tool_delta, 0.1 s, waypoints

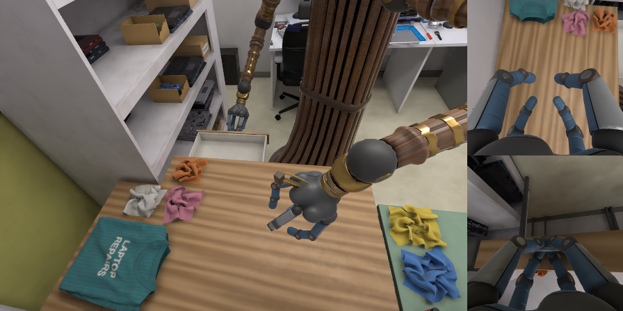R -111 995 1076, -30 70 -65, 43 -51 -75, 0, tips 0 -12 178, 9 -2 177, 3 6 177, -9 0 178. L 67 600 300, -53 85 6, -52 -37 77, 59, tips 0 39 179, 40 0 179, 0 -39 179, -40 0 179. Base. Camera 1699, -8 74 66, 99 11 0

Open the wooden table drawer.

R504497488500500500500t500523484i467502475m497469475r533499473 L500500499500500500499i500500500m500500500r500500500 B500500500
